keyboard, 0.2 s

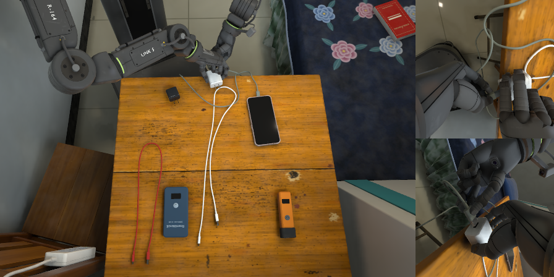R 20 880 524, 16 89 -42, 93 0 36, 35, tips 13 14 104, 18 62 105, 1 61 105, -9 36 47, -19 35 42. L 10 881 574, -71 21 -67, -20 -98 -9, 2, tips 12 -31 104, 18 -46 105, 4 -45 105, -8 -36 47, -18 -35 42. Base. Camera 1551, 0 94 34, 100 0 0

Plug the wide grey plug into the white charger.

R> x15 thumb -1 0 0 index 0 -1 -1 middle 0 -1 -2 L> d1 f1 x2
